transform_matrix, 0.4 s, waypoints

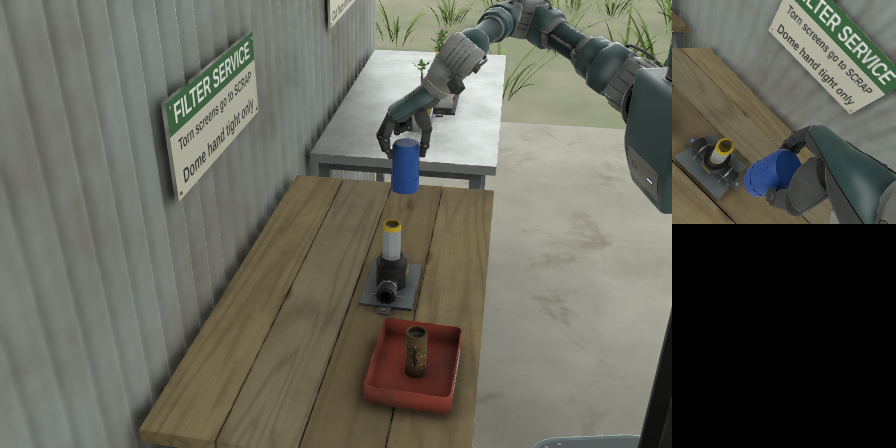R 520 -181 274, -1 0 -100, 100 -6 -1, 49, tips 16 15 125, 23 79 125, 6 79 125, -10 42 56, -22 41 51. Camera 699 1223 898, -2 -87 -49, -100 3 -2
matrix: 0.058 0.998 -0.010 0.520 0.998 -0.058 -0.002 -0.181 -0.002 -0.010 -1.000 0.274; gripper: 0.049; thumb: 0.016 0.015 0.125; index: 0.023 0.079 0.125; middle: 0.006 0.079 0.125; ring: -0.010 0.042 0.056; little: -0.022 0.041 0.051

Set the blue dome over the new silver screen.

matrix: -0.397 0.918 -0.007 0.548 0.918 0.397 0.001 -0.109 0.004 -0.006 -1.000 0.269; gripper: 0.034; thumb: 0.018 0.051 0.114; index: 0.022 0.060 0.122; middle: 0.006 0.061 0.120; little: -0.021 0.041 0.052
